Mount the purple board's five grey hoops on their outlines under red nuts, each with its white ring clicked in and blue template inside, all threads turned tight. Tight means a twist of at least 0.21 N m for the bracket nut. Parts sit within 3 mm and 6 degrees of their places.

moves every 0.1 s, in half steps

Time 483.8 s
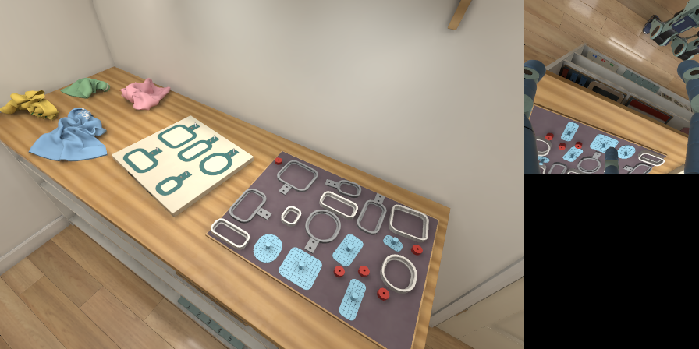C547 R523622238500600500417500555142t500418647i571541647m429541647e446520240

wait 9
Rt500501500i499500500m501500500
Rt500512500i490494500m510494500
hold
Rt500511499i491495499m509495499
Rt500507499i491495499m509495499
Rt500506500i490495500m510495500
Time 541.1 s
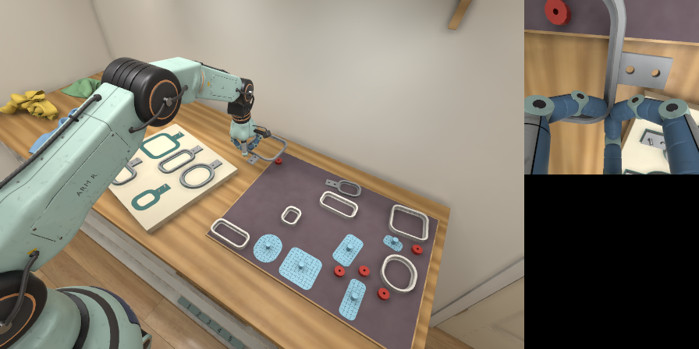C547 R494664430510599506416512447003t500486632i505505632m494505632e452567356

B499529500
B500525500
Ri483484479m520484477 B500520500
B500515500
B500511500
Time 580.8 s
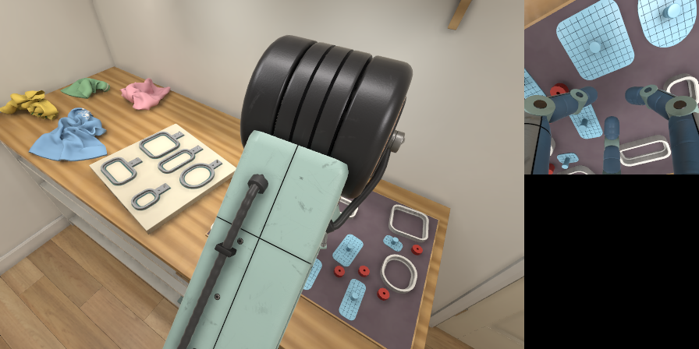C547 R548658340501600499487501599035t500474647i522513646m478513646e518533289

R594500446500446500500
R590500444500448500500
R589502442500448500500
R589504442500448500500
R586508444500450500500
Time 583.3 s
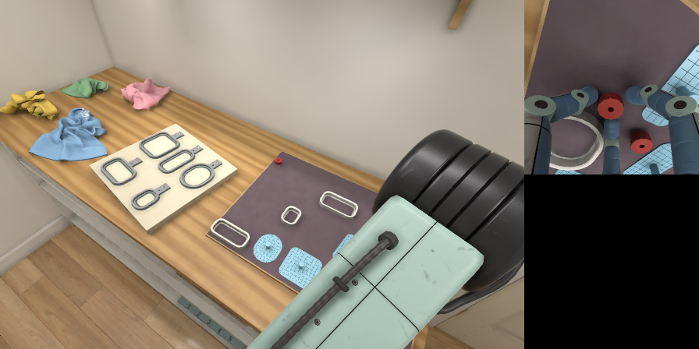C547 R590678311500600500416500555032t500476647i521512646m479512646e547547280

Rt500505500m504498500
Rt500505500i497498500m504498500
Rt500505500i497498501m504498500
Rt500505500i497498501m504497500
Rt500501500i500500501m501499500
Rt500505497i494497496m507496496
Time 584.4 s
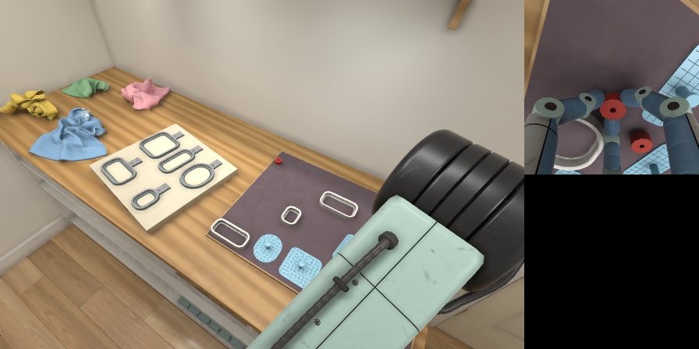C547 R590678311500600500416500555021t500483646i517509645m484510646e547547280

R501482502
R499460503
R491434504500496500500
R478416510500492500500
R443424529498478501500
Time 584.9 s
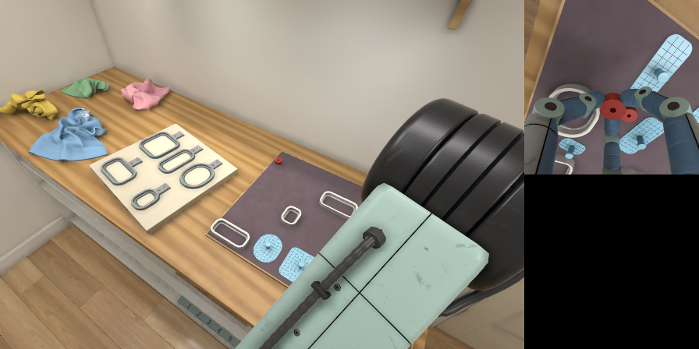C547 R586662313501600500414501550021t500483646i517509645m484510646e540538277

R410446549499466503500
R392472559501460502500
R386490560500456500500
R382498561498454501500
R383500560499456503500
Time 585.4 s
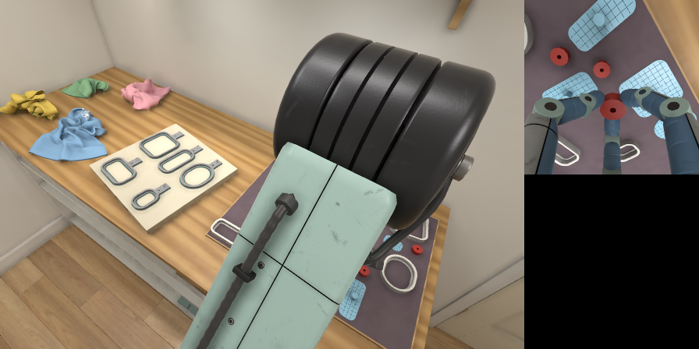C547 R556657329501600499401501512021t500483646i517509645m484510646e523530282

R385500559501456502500
R383500560501454502500
R382502561499454503500
R383502560499456503500i485494493
R382500561501456502500
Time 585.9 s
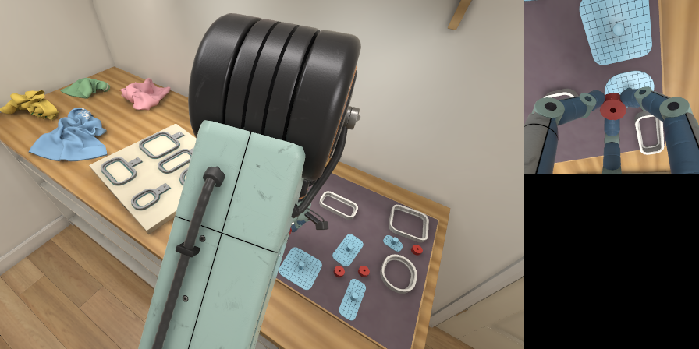C547 R523657346501600499405500470021t500483646i517510645m484510646e508530291

R385500561501456502500
R383502560501456502500
R383502560501456502500
R385500561501456502500
R385500561499456503500
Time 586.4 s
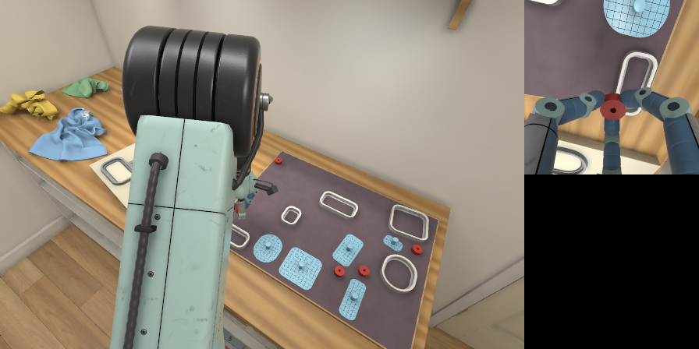C547 R491657363501600499426500433021t500483646i517510645m484510646e492534299

R383502560499456503500
R383502560501456502500
R383500560501456502500
R383500560501456502500
R386502560501456502500
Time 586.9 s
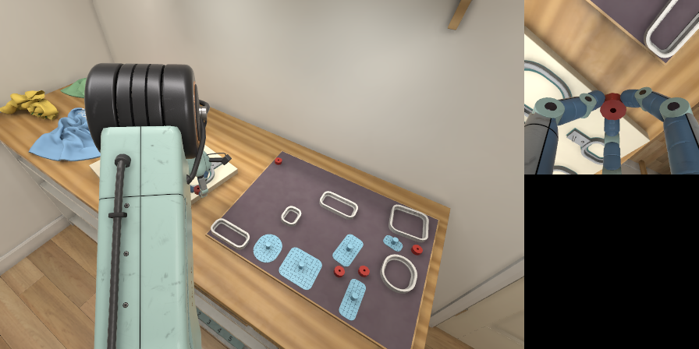C547 R459657379501600499460499408021t500483646i517510645m484510646e476546308

R385504561501456502500
R385508559501456502500
R388516556501458502500
R410532546501466502500
R436548534501476502500
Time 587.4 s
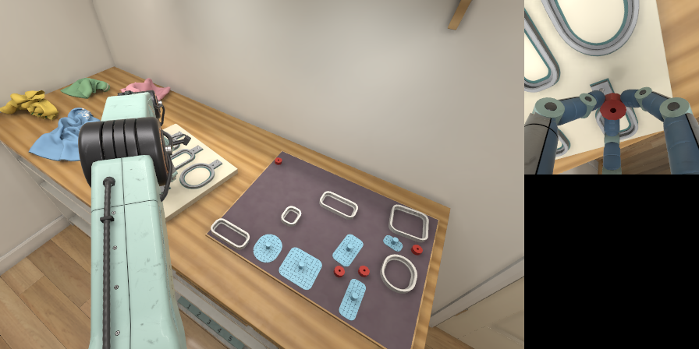C547 R431662394501600499497499400021t500483646i517510645m484510646e459569317

R468546517501488502500
R492536506501496502500
R501520502
hold
hold
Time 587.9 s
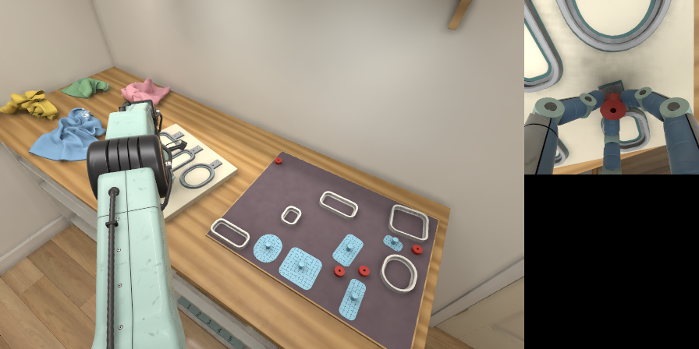C547 R428668395500600499500499400021t500483646i517510645m484510646e456579319

hold
R501500502501500502500
R501498502
hold
R500500500
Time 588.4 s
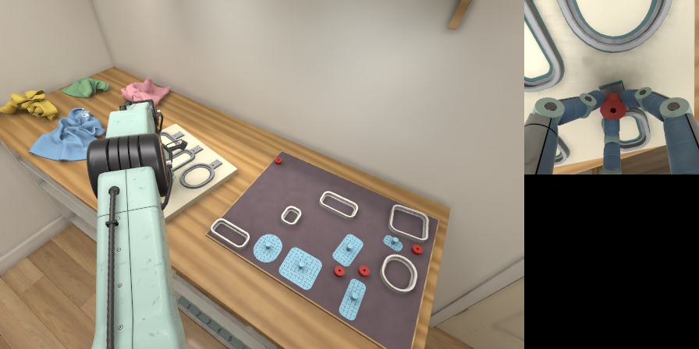C547 R428668396499600500500500400021t500483646i517510645m484510646e457578319

R500508500
R500514500
R500516500t500511495
R500512500
R500506500m517489490
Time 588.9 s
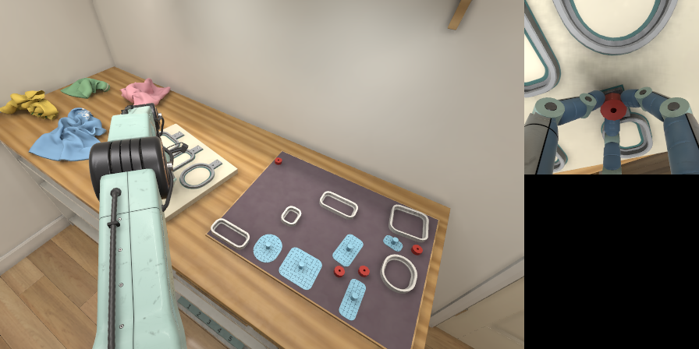C547 R429671396499600500500500400021t500483646i517510646m484510646e457580319

hold
hold
R500504500500548500500
R502504499500598500500
R502504499500616500500
R502504499499616498500
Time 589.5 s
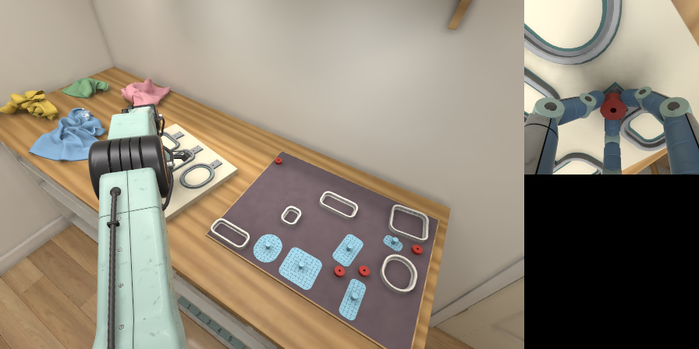C547 R429671396499600500446500416021t500483646i517510646m484510646e457579319

R502504499499616498500
R501504497500616500500
R501504497498618501500
R501504497497618499500
R501504497497618499500
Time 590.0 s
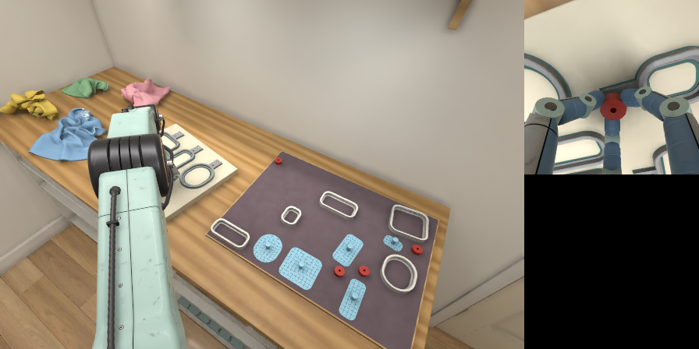C547 R429671395499600500401499510021t500483646i517509646m484510646e457579319

R499504498500616500500
R499504498500616500500i484495493m515489491
R499504498498616501500
R499504498498618501500
R499504498499616498500
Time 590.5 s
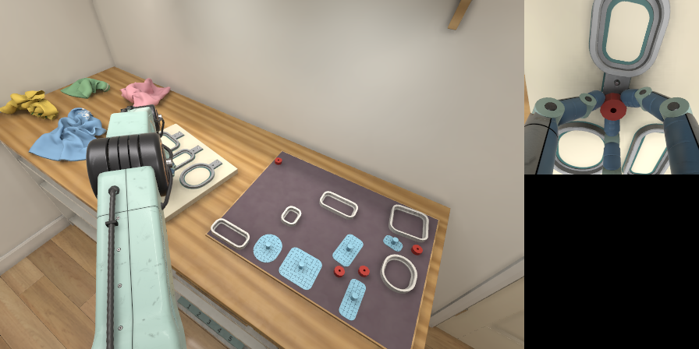C547 R429671395499600500463499593021t500483646i517510646m484510646e457578319

R497504499499616498500
R497504499500618500500
R498504501500616500500
R498504501498616501500
R498504501498616501500
